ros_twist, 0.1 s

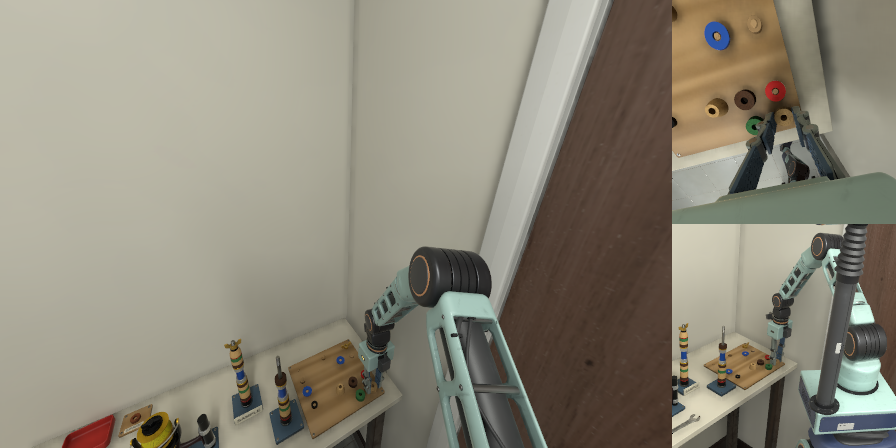R 518 146 25, 1 0 -100, 64 -77 0, 30. Base. Camera 10 156 799, 90 21 -38, 22 -97 0

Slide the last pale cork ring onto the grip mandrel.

twist: {linear: {x: -0.002, y: 0.010, z: 0.135}, angular: {x: 0.00, y: 0.00, z: 0.00}}
gripper: {position: 0.020}
cmd_vel: {linear: {x: 0.000, y: 0.000}, angular: {z: 0.00}}
